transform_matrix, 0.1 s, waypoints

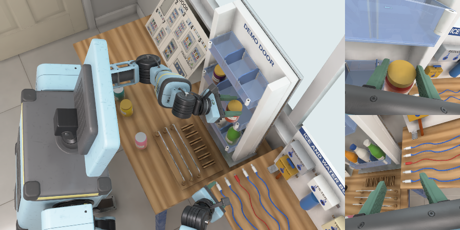R 533 -176 307, 58 47 -66, 47 -86 -21, 65. L 632 84 457, 93 2 -37, 3 -100 0, 50. Base. Camera 253 -499 1712, 11 42 -90, 98 -18 4
right matrix: 0.667 0.465 0.581 0.533 0.189 -0.861 0.473 -0.176 0.720 -0.206 -0.662 0.307; gripper: 0.065
left matrix: 0.369 0.026 0.929 0.632 0.010 -1.000 0.024 0.084 0.930 0.001 -0.369 0.457; gripper: 0.050
base: 0.000 0.000 0.000

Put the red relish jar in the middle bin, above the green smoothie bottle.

right matrix: 0.664 0.466 0.584 0.533 0.194 -0.863 0.467 -0.175 0.722 -0.197 -0.664 0.307
left matrix: 0.367 0.024 0.930 0.672 0.010 -1.000 0.022 0.098 0.930 0.002 -0.367 0.453; gripper: 0.040
base: 0.000 0.000 -0.001
